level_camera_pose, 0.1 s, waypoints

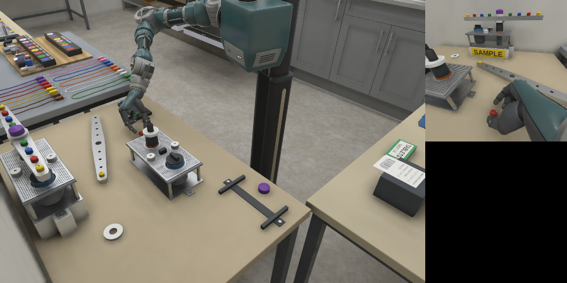R -263 627 913, 37 80 -47, -80 1 -60, 15, tips 15 26 125, 15 67 126, 6 44 74, -10 40 66, -22 39 60. Base. Camera 1458, -1 60 80, 100 1 0
R434657478537580453420501440015t500500500i500500500m500500500r500500500l500500500 B500500500

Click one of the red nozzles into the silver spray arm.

R434655478523594473421502438015r500500499l501500500
